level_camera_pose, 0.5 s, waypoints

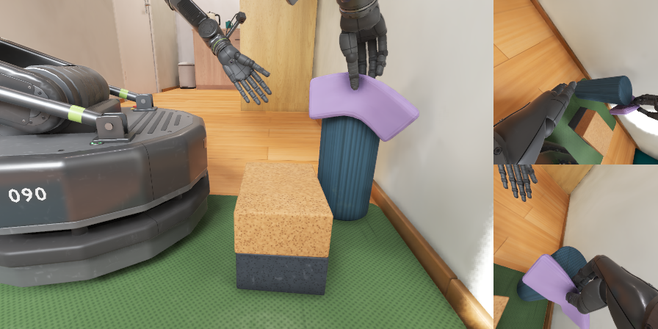R 220 34 586, 19 98 0, 41 -8 91, 4, tips 17 31 125, 21 51 126, 5 49 126, -13 48 121, -27 49 109. L 4 29 822, 20 25 -95, -62 -72 -32, 30, tips 56 -104 75, 27 -143 97, 5 -154 102, -18 -144 98, -39 -123 86. Camera 372, 0 34 94, 100 0 0
R555508396519598500541492591004t500500500i500500500m500500500r500500500l500500500 L501507455520525405438428468030t500500500i500500500m500500500r500500500l500500500

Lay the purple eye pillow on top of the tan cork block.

R543508390519598491560495580000t499512497i499493498m500495498 L501507455520525405438428468029i499500500r500501501
